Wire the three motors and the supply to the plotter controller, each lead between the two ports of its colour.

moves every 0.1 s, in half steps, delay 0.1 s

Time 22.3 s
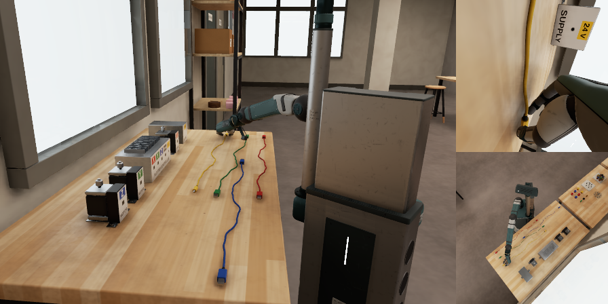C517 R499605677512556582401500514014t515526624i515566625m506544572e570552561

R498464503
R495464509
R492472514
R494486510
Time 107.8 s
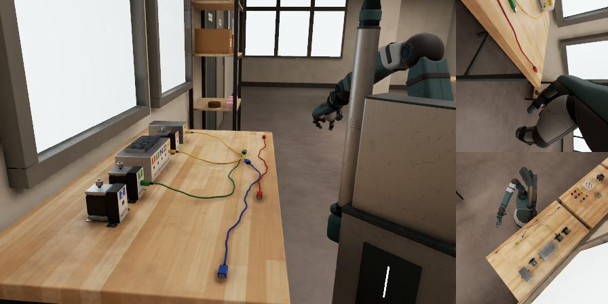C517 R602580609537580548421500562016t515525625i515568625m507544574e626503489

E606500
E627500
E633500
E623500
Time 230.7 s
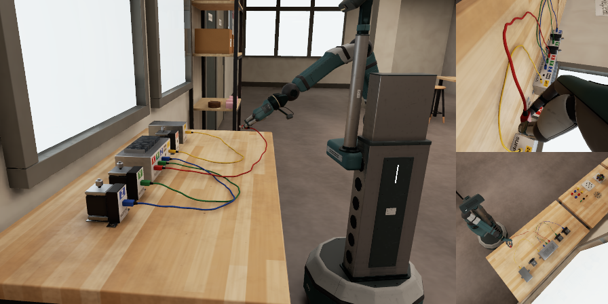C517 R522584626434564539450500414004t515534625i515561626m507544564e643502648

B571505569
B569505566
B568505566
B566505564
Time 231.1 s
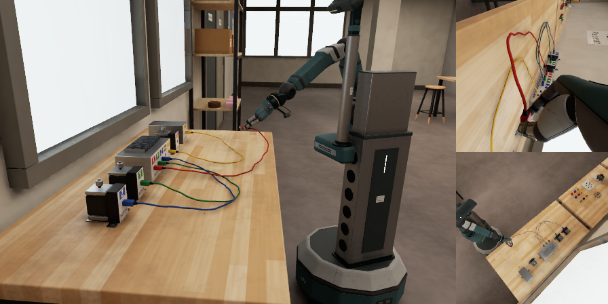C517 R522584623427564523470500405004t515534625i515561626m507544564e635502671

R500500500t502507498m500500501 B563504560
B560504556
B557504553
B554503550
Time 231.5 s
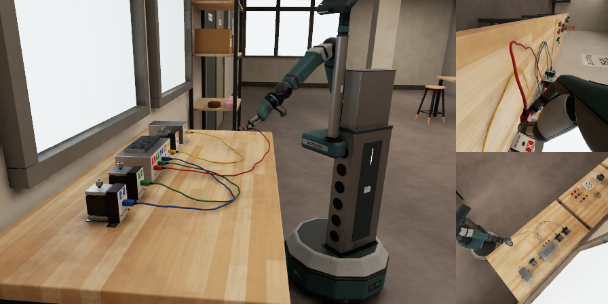C517 R522584622424564509488500401004t516534625i515561626m507544564e624502690

R500500500 B550503545
Rt500507498 B547503542
B543502538
B538502532
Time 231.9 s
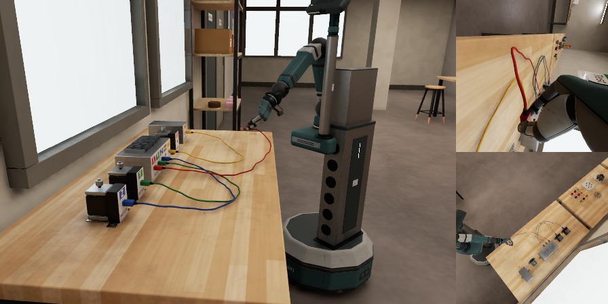C517 R523584620423564497503500400004t516534625i515561626m507544564e613502704

B534501529
B530501524
R499500502t500507498 B525501520
B520501516
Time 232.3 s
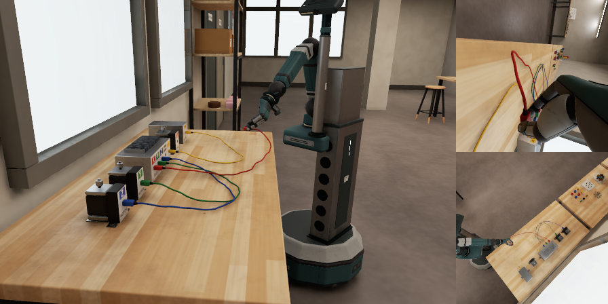C517 R523584619424564490513500401004t516534625i515561626m507544564e604502712

B516500511
B511500507
B506500505
hold
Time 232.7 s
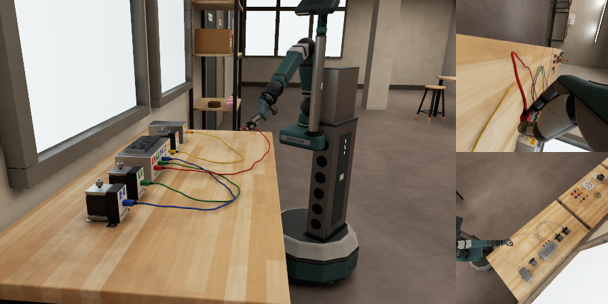C517 R522584620424564488516500401004t516534625i515561626m507544564e599502716

hold
Rt499507498
hold
hold
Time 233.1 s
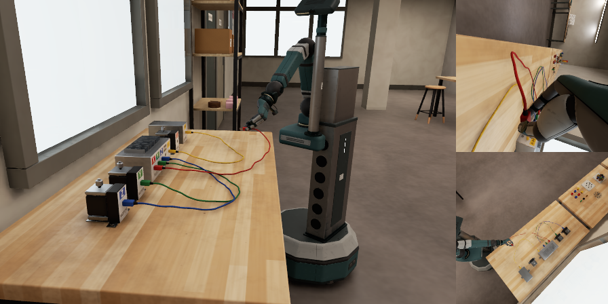C517 R522584620424564487517500401004t515534625i515561626m507544564e599502716

hold
hold
hold
R470506493500504500500
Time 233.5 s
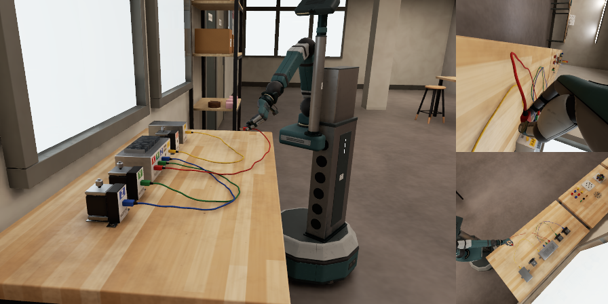C517 R522584620424564487517500401004t515534624i515561626m507544564e599502716

R436514484498508499500
R410520479500512497500
R401520478500512497500t501507498i501492497
R397520477498512499500t501509498i501490497
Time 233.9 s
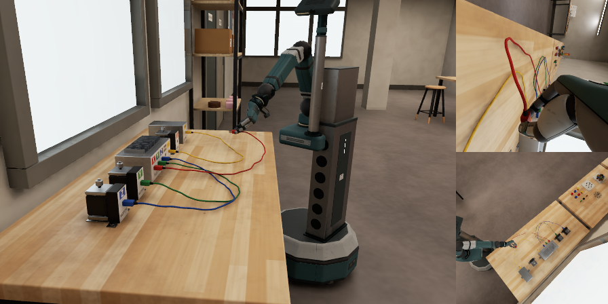C517 R508587616425565492510500401004t515534624i515561626m507544564e592506710

R394522477498512499500t501510497i502489496m500500499
R396522479497512498500t501512496i502488496
R400520479497512498500t501513496i502487496m500501499
R409518484497510500500t502515495i502486495
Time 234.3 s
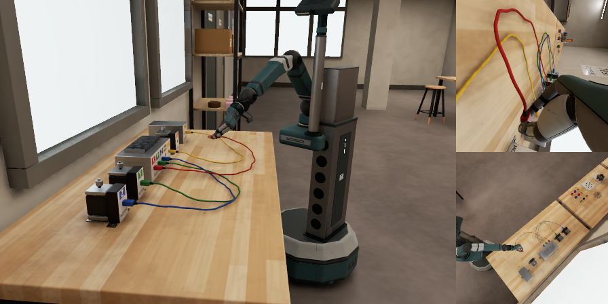C517 R486592612426567498501499400004t515534624i516560625m507544564e579517701

R420516492499508502500
R436512499499506502500m500500499
R450510503499504502500
R473506502500502500500
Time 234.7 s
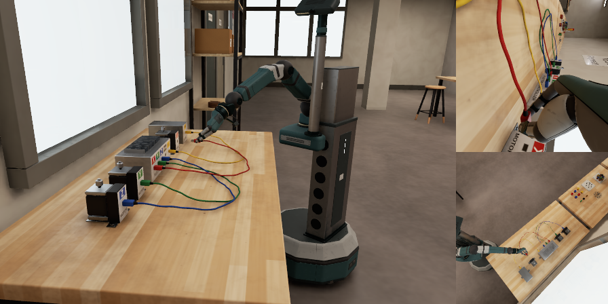C517 R470595610426567502495498400004t515534624i516560625m507545563e569529695

Rt501510497i502490497
R499498502t501506498i501493498
R500500500499500502500m500500501
R500500500t501507498
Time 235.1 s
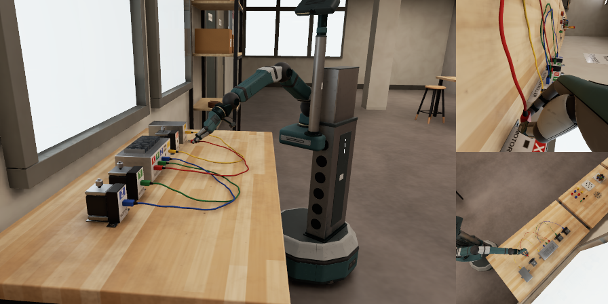C517 R467596610426567503494498400005t515533624i516560625m507545562e567531695

Rm500499502
hold
hold
R480502503502502501500
R461502505500502503500
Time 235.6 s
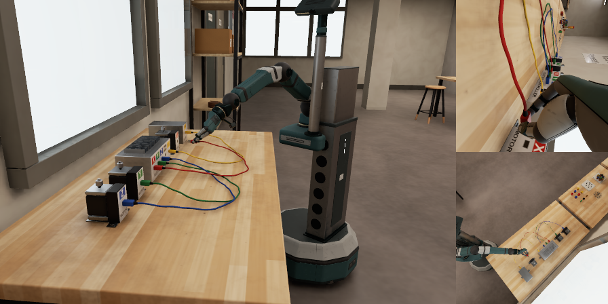C517 R467596610426567503494498400004t515533624i516560625m507544564e567531695

R458504506499504504500
R466502505
hold
R493500502
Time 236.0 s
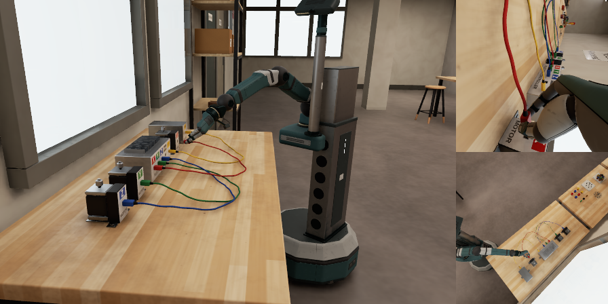C517 R460596611424565504493498400004t515533624i515560625m507544564e563537694

hold
hold
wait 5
R496498502500500500500
R490498503
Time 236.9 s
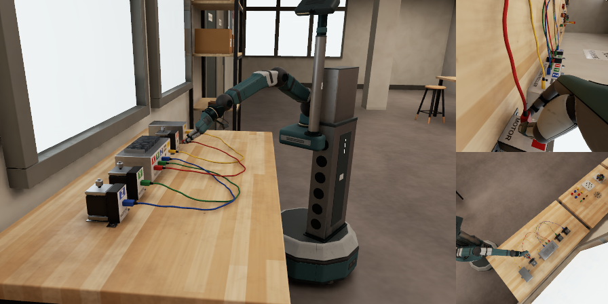C517 R458596611424565504492498400004t515533624i515560625m507544564e562537694

R489500502
R492502501500500500500
R494500501
R494500501499500502500
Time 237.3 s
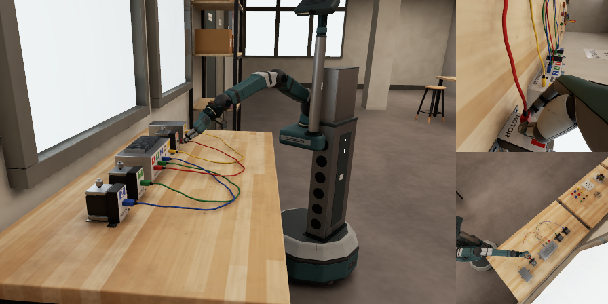C517 R456596612424565505492498400004t515533624i515560625m507544564e561539694

R496500502500498510500
R496500502501494518500
R495500504501492521500t500508498
R493502502501492521500t500510498i501491498
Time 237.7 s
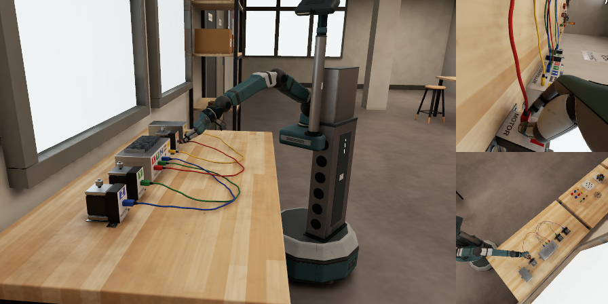C517 R455596612420560503494497400004t516533624i516560625m507544564e561538694

R494502501502496514500t500511497i502490497m500501499
Rt500512496i502488496
Rt500513496i502486495
R497500500t500514496i502485495
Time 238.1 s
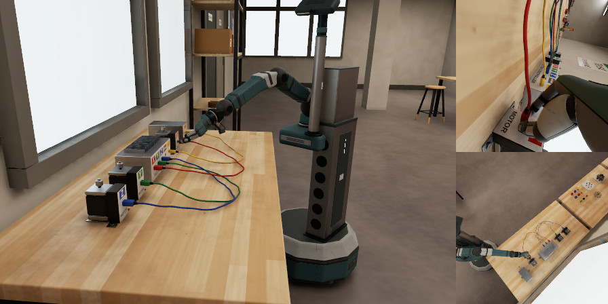C517 R455596612414551501498498400004t516534624i516560626m507545564e562538694

Rt500517494i503483494
R494500501t501524491i504477490
R492500501t501525490i504476489
R490500503
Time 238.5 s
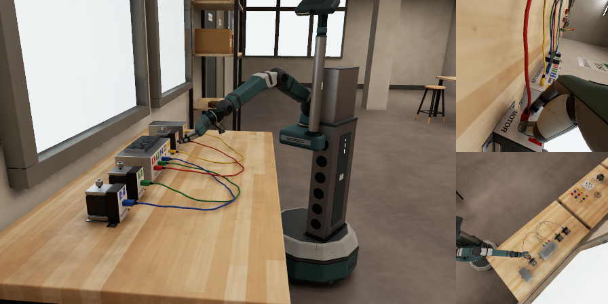C517 R455596612414551501498498400004t516534624i516560625m507545563e562538694

R490502503m500500499
hold
hold
R490500500500500500500
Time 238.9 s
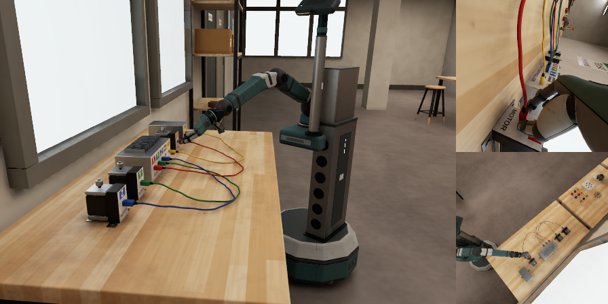C517 R454596612414551501497498400003t518534624i522560626m507545563e561538694

R487500500t500523491i498476490
R483500502
R482502504500502500500i499477490
R481498505i504478491
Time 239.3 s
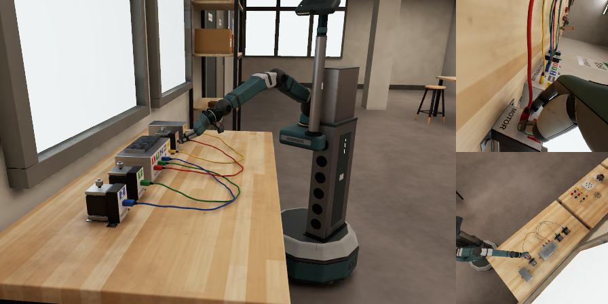C517 R453596612414551502497498400003t518534624i515560625m507545562e561539694

R478500506
R478504506500502500500
R477502507
R480500507
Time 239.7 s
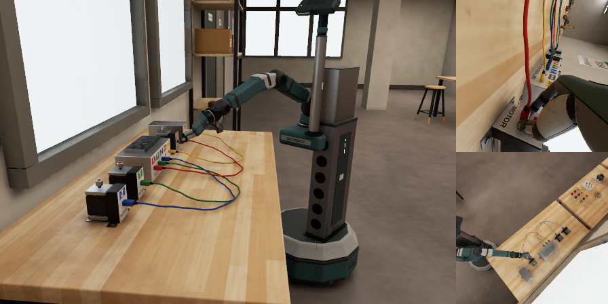C517 R452595612414552502496498400003t519535624i516560625m507545562e560540694

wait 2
R480502507t499528487i505471486
Rt500530486i506469485
R476502509
R473502509499502502500t500530486
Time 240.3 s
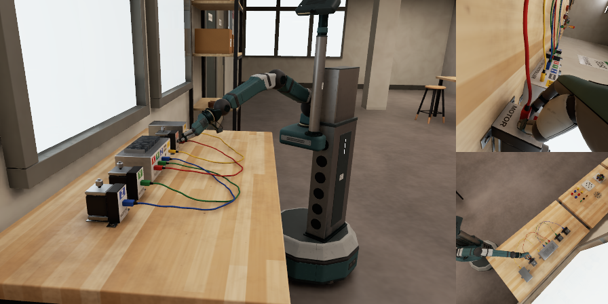C517 R452595613414551502496498400002t519536624i516560625m507545562e560540694

R472500511
R469500511
hold
R469500511499504502500
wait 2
R477500510t502542475i509458473m500500501
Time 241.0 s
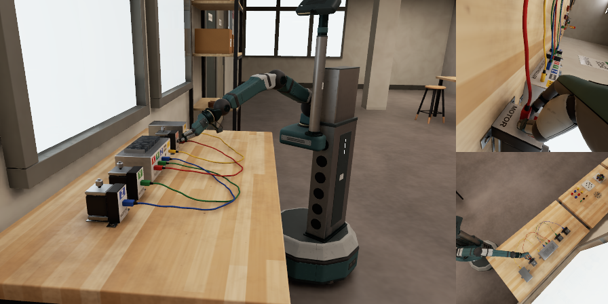C517 R452595612414552503496499400002t519535624i516560625m507545562e560540694

R484500508499502502500t504548468i511453466
R491500506t504548467i511452465
R498500503499500502500t502538478i508460476
Rt500512496i502483495
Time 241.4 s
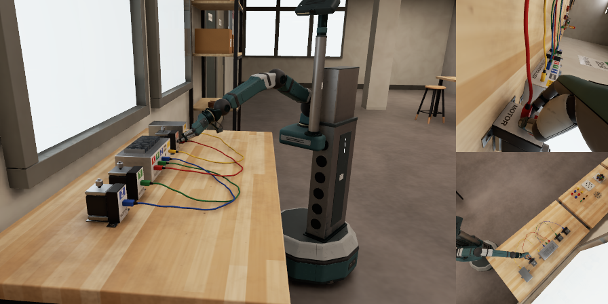C517 R452595613414551502496499400000t519538623i516562625m507545563e560540694

R496498502t500496501i500499500
R496498502t500495501i500501500
Rt500494500i500503499
hold
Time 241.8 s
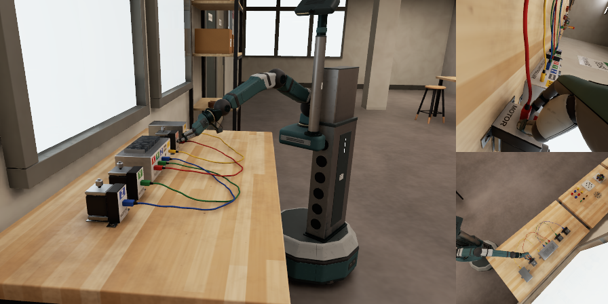C517 R452595613414551502497498400005t520535624i515564626m507545563e560539694

Rt500497500i500502500
Rt500497500
R500500503
R512502501500498503500i500499500
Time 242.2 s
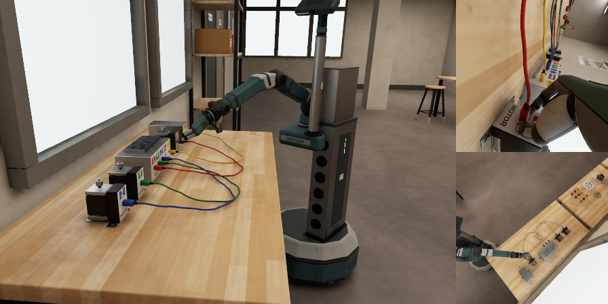C517 R452595613414551502497498400010t520531623i515566625m507545563e560539694

R524506498501494508500
R531506496502494511500t498499501m500499504
R531506496502494511500t497499501m500498507
R528506496503494510500t497499501m499499507
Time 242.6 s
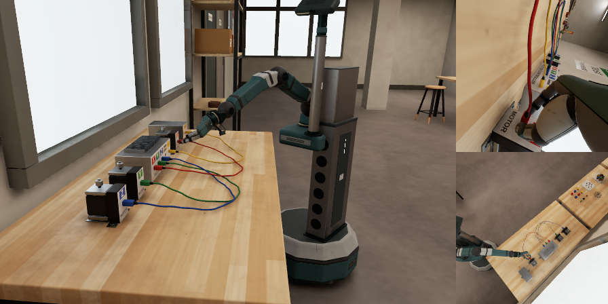C517 R456596612411546499500499400011t519529624i515565625m507544565e563536695

R522506497501494508500t498499500
R514502498501496506500t498499500m499501504
Rm500500502
Rm500500502
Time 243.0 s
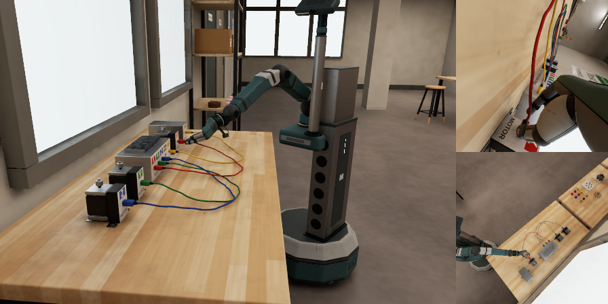C517 R461597611409541497504500400011t516528624i515565625m506544572e565534695

Rm500500502
hold
R502500504
R504500505t500505500i500495500
R502500504500500500500
Rt500505500i500495500
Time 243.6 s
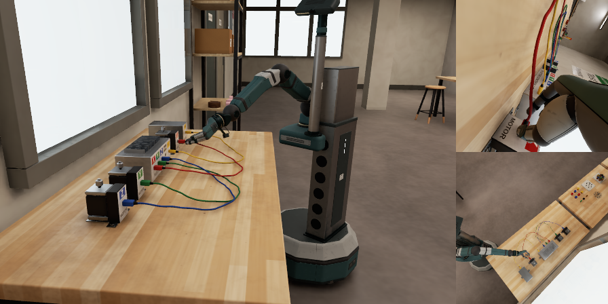C517 R461597612409541497504500400010t515529624i516565625m506543574e565533695

Rt500504500i501495500
Rt500504500i501495500
Rt499504500i500496500
Rt500504499i500495499
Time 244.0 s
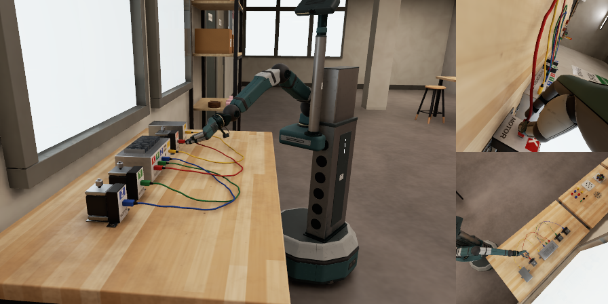C517 R461597612409541497504500400001t516534624i516558626m506544574e565533695

Rt501515495i502484494m500500498
Rt503524490i505476489m500500497
R497498500t502517494i503483493m500500497
R492498501t501511496i502490496m500500497
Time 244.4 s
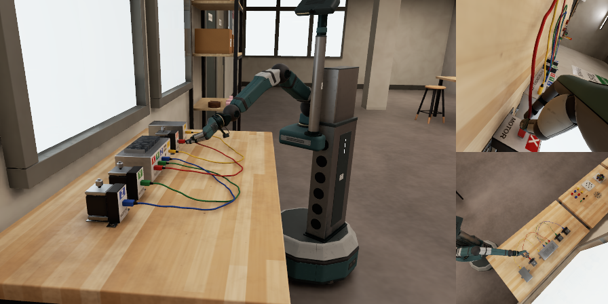C517 R461597612409541497504500400000t516539624i516553625m506544572e565533695

R488498503500502500500t500508497i501492497m500500497
R485498504m500500497
R482500504m500500497
R477502507500502500500t501511497i502489496m500500497
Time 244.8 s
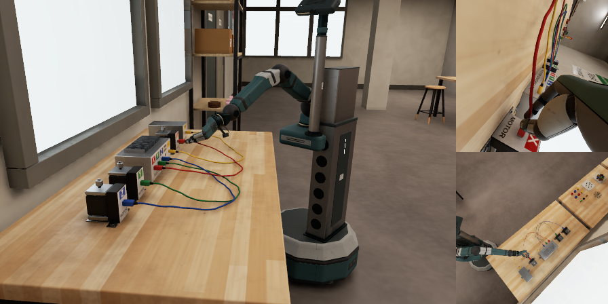C517 R460597612409541497503500400000t515538624i516554625m506544569e565534695

R476502509t501514496i502486495m500500497
R474502511500504500500t501515495i503484494m500500497
R470502513t501514495i503485494m500500497
R470502513t500510496i502487495
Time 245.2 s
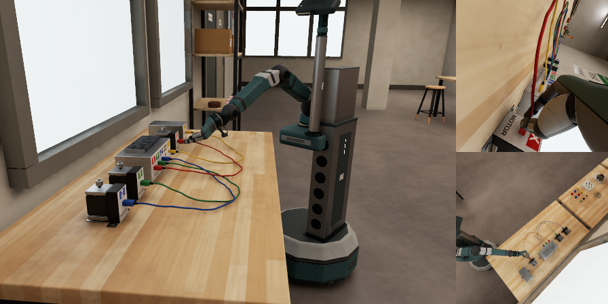C517 R459597612409541498502501400000t516540623i517555625m506544565e564534695

Rt500506498i501490496m500501498
R473500512t499504499i500492497
Rt500503499
Rt500505499i501489497
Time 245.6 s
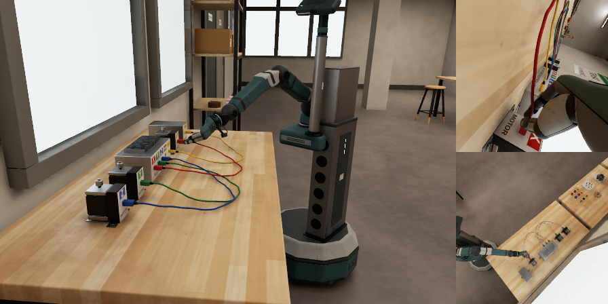C517 R459597612409542498502501400000t516541623i517557625m506545563e564535695

Rt500507498i501487496
R480500513t500508497
R487500510499502502500t500506498i501488496
R495498506499500502500t499501499i501488496
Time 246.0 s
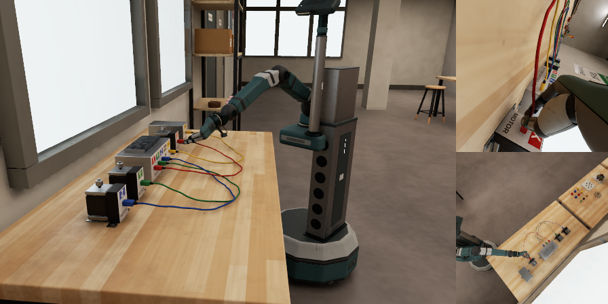C517 R458597613409542498502501400000t516544622i516559626m506545563e564535695

R499496504t499499500i501490497m500500501
R502496504t499499501i501491498m500500502
R502496504t500499501i501493498m500499503
R503496502500500500500t500499500m500499504
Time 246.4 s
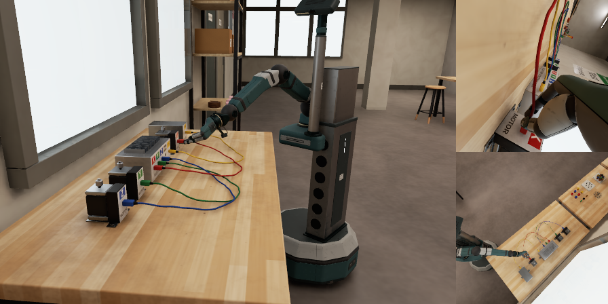C517 R459597613409541498502500400000t516542623i516558627m506545563e564534695

Rm500499504
Rm500500504
Rt500500501m500500503
R502498501 B500500500
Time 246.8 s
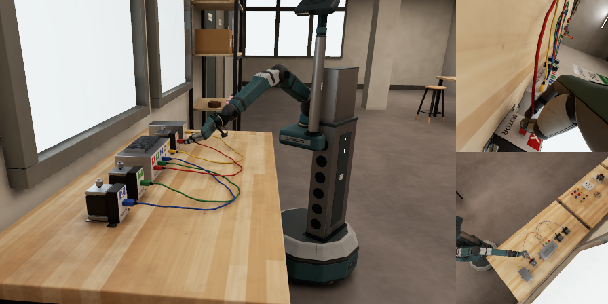C517 R459597613409541498503501400000t516540623i516557626m506544569e564534695

Rm500500502
hold
hold
R502498501
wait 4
Rt500499499i500497499m500500501
Rt500493500i500503500m500500502
Rt500488500i499509500m500500502
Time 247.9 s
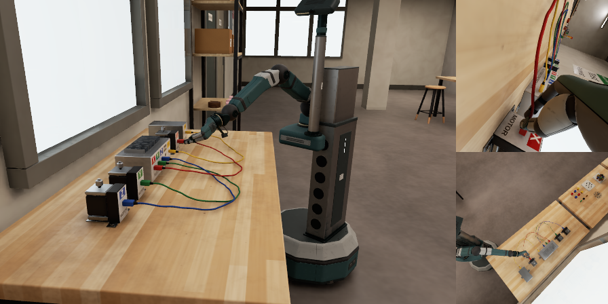C517 R459597613409541498503500400000t515540625i516557626m506544571e564534695

Rt500487500i499511499m500500502
R500500500
Rm500500501
hold
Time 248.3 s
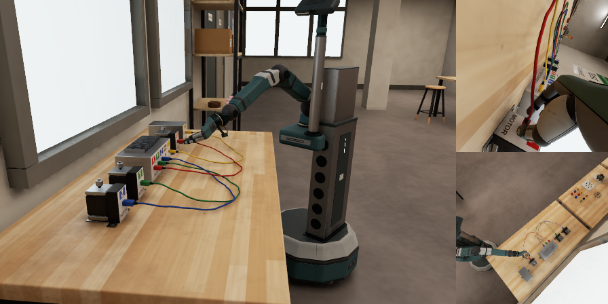C517 R459597613409541498503500400011t515528624i515565625m506544573e564534695

hold
R504484501
R510458503t500498500i500502500
R520438507500498500500t500486500i500514500
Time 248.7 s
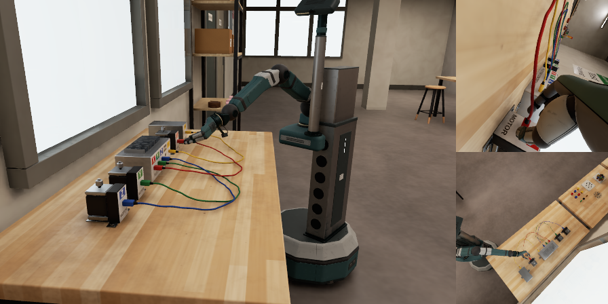C517 R459596613409541498503500400016t515525624i515568625m506544574e565533695

R530430513t500474500i500525500
R541432526t500466499i500530500
R553440540i500525498
R561444549t500485498
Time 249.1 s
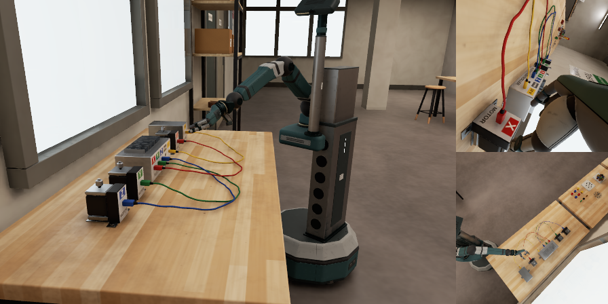C517 R466582616409541497504500400050t515502625i515592626m506544574e571523700

R561448551500500500500
R560448553
R560450553
R558452549
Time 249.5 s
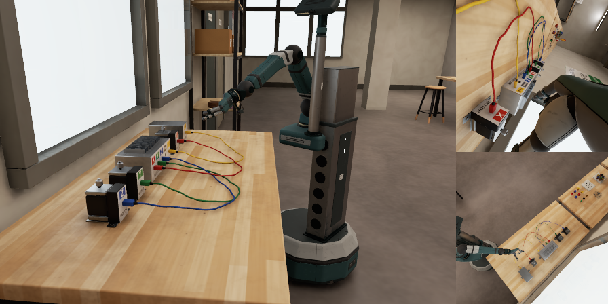C517 R479571626409541496504500400071t515488623i515604624m506544574e583510711

R553456545
R542464537500500500500
R531472529
R518482519
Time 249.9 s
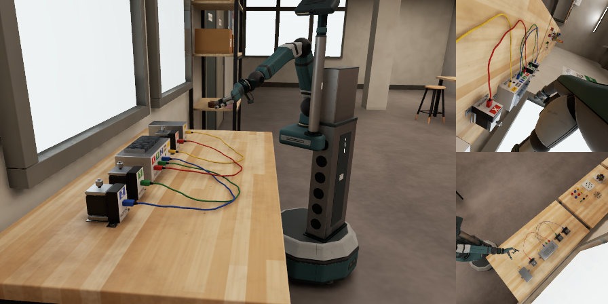C517 R490562635409541496505500400071t515488623i515604624m506544574e595502721

R508492509
hold
hold
hold
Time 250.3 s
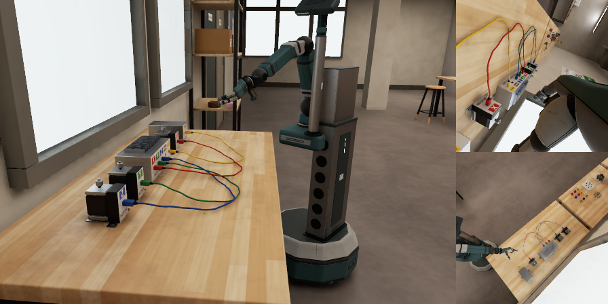C517 R493559638409541496505500400071t515488623i515604624m506544574e598500724

hold
hold
hold
hold
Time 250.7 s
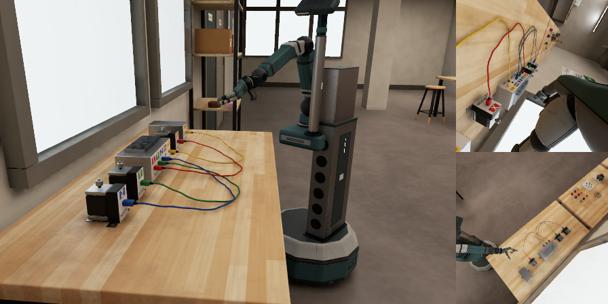C517 R493559638409541496505500400071t515488623i515604624m506544574e598500724

hold
hold
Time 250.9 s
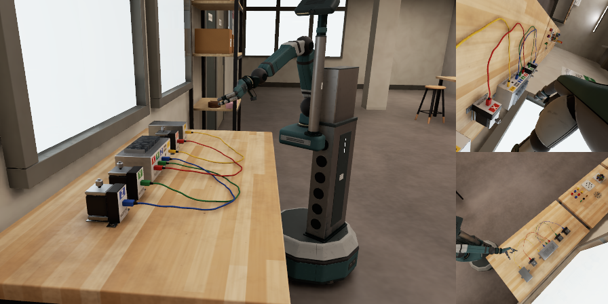C517 R493559638409541496505500400071t515488623i515604624m506544574e598500724

hold
hold
hold
hold
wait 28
done
